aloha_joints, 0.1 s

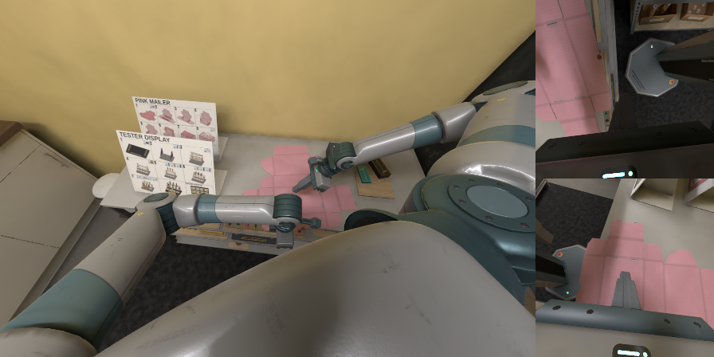R joints 73 76 -119 127 56 -28 -3, 398 -306 983, 22 45 -87, 90 -44 0, 0. L joints 52 -8 -101 113 53 -100 5, 250 -155 978, 0 0 -100, -90 44 0, 0. Torso joints 940. Base. Head -26 57. Camera 116 -36 1654, 48 -23 -84, -44 -90 0
[0.915, -0.137, -1.759, 1.975, 0.933, -1.746, 0.094, 0.00, 1.266, 1.332, -2.081, 2.217, 0.976, -0.487, -0.049, 0.00, 0.940, 0.000, 0.000, 0.000, -0.451, 1.001]

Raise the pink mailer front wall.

[0.915, -0.134, -1.758, 1.977, 0.933, -1.745, 0.093, 0.00, 1.265, 1.330, -2.080, 2.217, 0.974, -0.490, -0.045, 0.00, 0.940, -0.006, -0.031, 0.030, -0.451, 1.001]
